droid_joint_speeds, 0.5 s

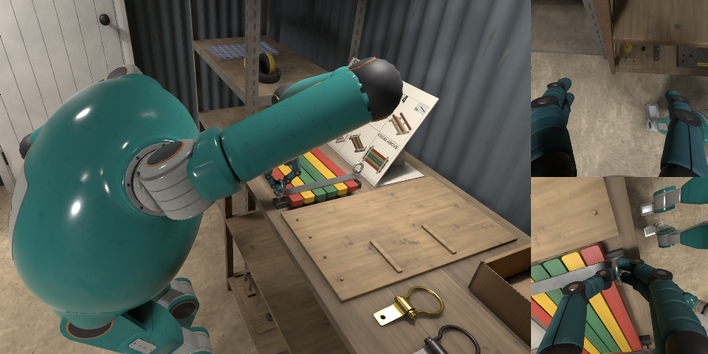R joints 137 46 -101 120 -72 64 109, 364 -15 895, -2 1 -100, -97 23 2, 0, tips 0 -7 143, 12 4 145, -12 8 146. L joints -36 18 8 125 -149 37 -101, 163 372 583, 51 0 -86, 0 -100 0, 126, tips 0 75 145, 12 -74 147, -12 -74 147. Torso joints 402. Base. Camera 6 -721 1441, 34 76 -55, 92 -39 3

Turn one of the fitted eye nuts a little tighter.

[0.00, 0.00, 0.00, 0.01, -0.01, 0.00, 0.03, 1.00, 0.000, -0.012, 0.011, 0.000, 0.011, 0.010, 0.000, 0.009, 0.007, 0.00, 0.00, 0.00, 0.00, 0.00, 0.00, 0.00, 0.00, 0.000, 0.000, 0.000, 0.000, 0.000, 0.000, 0.000, 0.000, 0.000, 0.000, 0.000, 0.000, 0.000]
